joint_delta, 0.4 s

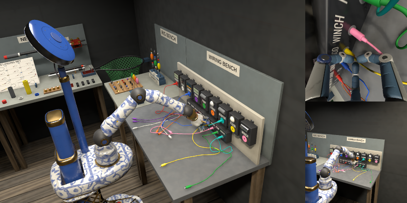R joints 0 44 -14 83 59 30 132, 743 -28 863, 59 21 -78, -81 15 -57, 9, tips 0 -14 131, 11 4 131, -11 4 131. Torso joints 439. Base. Camera -45 -1334 1930, 28 83 -49, 92 -37 -10

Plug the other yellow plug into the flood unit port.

R500500500501500500499512t500496501i505506501m494505501
